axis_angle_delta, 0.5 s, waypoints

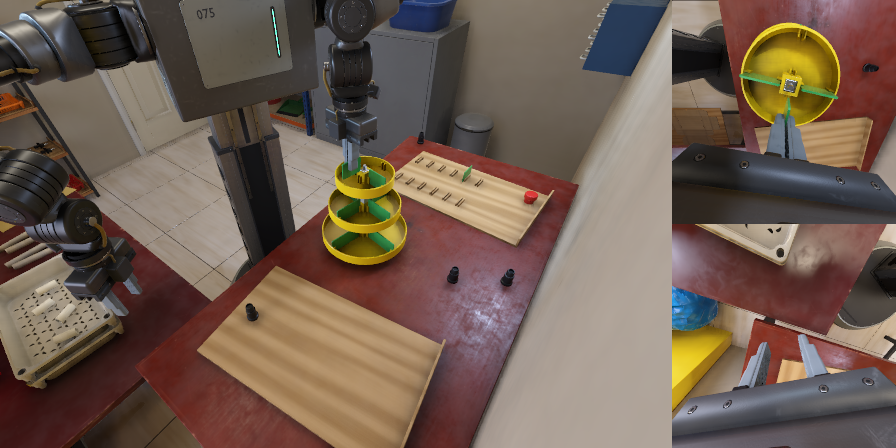R 384 -405 140, 0 0 -100, -81 59 0, 40. L 388 113 270, 0 -1 -100, 99 16 0, 2. Base. Camera 938 -217 679, -65 34 -68, 50 87 -5

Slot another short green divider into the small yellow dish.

right rotation: -0.65 -0.75 -0.10 0.1
left position: 0.0 0.0 -1.2; gripper: 0.0
base: 0.0 0.0 0.0
